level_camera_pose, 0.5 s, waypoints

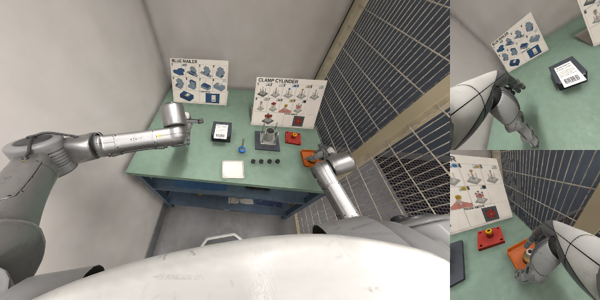R 466 672 445, -30 87 40, 83 3 55, 34, tips 13 16 134, 16 85 135, 7 47 80, -11 43 71. L -173 547 495, 0 100 0, 16 0 -99, 104, tips 9 10 133, 25 -112 135, 6 -113 135, -11 -113 131. Base. Camera 756, 0 81 58, 100 0 0
R617668361470587540583503555034t500500500i500500500m500500500r500500500 L457637374500600500516500401104t500500500i500500500m500500500r500500500 B500500500

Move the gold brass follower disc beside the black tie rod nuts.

R631669359472587542586503552034
